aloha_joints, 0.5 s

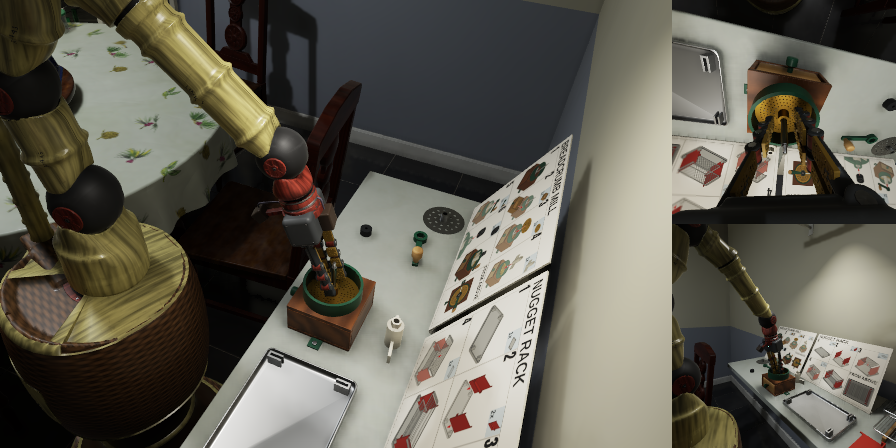R joints 55 -12 27 121 1 26 -1, 297 -371 968, 19 -25 -95, 81 58 1, 32. Torso joints 144. Base. Camera -180 -825 1682, 55 51 -66, 71 -70 5
[0.953, -0.211, 0.466, 2.114, 0.017, 0.452, -0.014, 0.24, 0.144, 0.000, 0.000, 0.000]

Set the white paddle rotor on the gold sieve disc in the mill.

[0.929, -0.084, 0.407, 1.927, 0.013, 0.573, -0.018, 0.45, 0.145, 0.000, 0.000, 0.000]
